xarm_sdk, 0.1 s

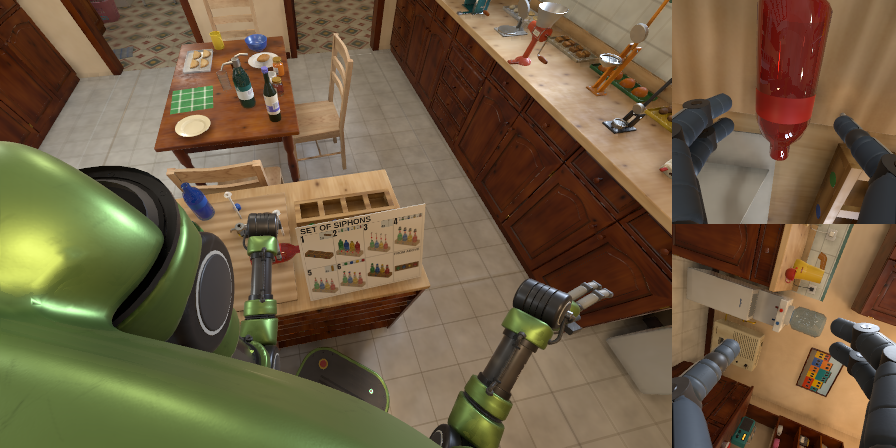R 514 -436 300, 64 -73 -24, 42 7 90, 80, tips 0 -49 146, 12 48 147, -12 48 147. L 376 418 112, -4 1 -100, 75 66 -3, 89, tips 0 54 146, 12 -53 147, -12 -52 147. Base. Camera 94 31 934, 47 24 -85, 45 -89 0
right.set_servo_cartesian([514.0, -436.4, 299.6, 105.0, 20.5, 46.8])
right.set_gripper_position(536)
right.move_thumb(0.0, -48.7, 145.8)
right.move_index(11.5, 48.0, 147.0)
right.move_middle(-11.5, 48.0, 147.0)
left.set_servo_cartesian([375.8, 418.0, 112.3, -178.3, -1.9, 131.2])
left.set_gripper_position(600)
left.move_thumb(0.0, 53.7, 145.5)
left.move_index(11.5, -52.6, 146.8)
left.move_middle(-11.5, -52.3, 147.0)
base.move(0.0, 0.0, 0.0)

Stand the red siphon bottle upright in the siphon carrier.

right.set_servo_cartesian([514.0, -436.5, 299.7, 104.9, 20.5, 46.8])
right.set_gripper_position(537)
right.move_thumb(0.0, -48.1, 145.7)
right.move_index(11.5, 48.9, 146.8)
right.move_middle(-11.5, 48.9, 146.8)
left.set_servo_cartesian([374.4, 418.1, 80.7, -178.3, -2.3, 130.8])
left.set_gripper_position(604)
left.move_thumb(0.0, 54.0, 145.8)
left.move_index(11.5, -52.5, 146.6)
left.move_middle(-11.5, -52.7, 147.0)
